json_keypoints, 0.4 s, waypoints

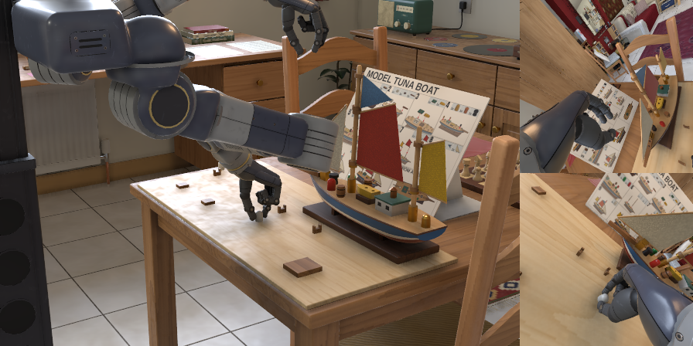R 455 100 28, 0 0 -100, 100 0 0, 5, tips 15 32 124, 16 60 126, 6 43 72, -10 40 64, -21 40 58. L 599 132 373, 13 -12 -98, -75 64 -18, 17, tips 15 -31 125, 24 -63 125, 6 -63 125, -10 -40 66, -21 -39 60. Base. Camera -359 -1230 651, 50 81 -32, 85 -52 -1
{"right": {"points": [454.8, 100.1, 147.9, 442.4, 100.3, 27.9, 467.1, 100.2, 27.9], "thumb": [15.2, 32.2, 124.2], "index": [15.6, 60.3, 125.6], "middle": [6.5, 43.4, 71.7], "ring": [-9.7, 40.0, 63.8], "little": [-20.9, 39.8, 57.7]}, "left": {"points": [583.3, 146.0, 491.5, 585.2, 143.9, 370.1, 613.3, 120.1, 376.7], "thumb": [15.2, -30.7, 124.6], "index": [23.9, -63.2, 125.3], "middle": [5.8, -63.0, 125.1], "ring": [-9.6, -40.3, 65.8], "little": [-21.5, -38.9, 59.6]}, "base": [0.0, 0.0, 0.000]}

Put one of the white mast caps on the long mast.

{"right": {"points": [454.8, 99.7, 153.9, 445.0, 100.2, 33.8, 465.0, 100.2, 33.9], "thumb": [16.0, 37.4, 123.1], "index": [16.4, 55.9, 124.5], "middle": [6.5, 43.5, 67.5], "ring": [-9.7, 40.5, 60.8], "little": [-20.9, 40.1, 54.8]}, "left": {"points": [583.0, 145.3, 491.5, 585.1, 143.3, 370.1, 613.4, 120.0, 376.7], "thumb": [15.4, -30.7, 124.6], "index": [23.9, -63.3, 125.3], "middle": [5.8, -62.8, 125.1], "ring": [-9.7, -40.2, 65.8], "little": [-21.1, -39.0, 59.4]}, "base": [-0.1, 0.4, 0.000]}
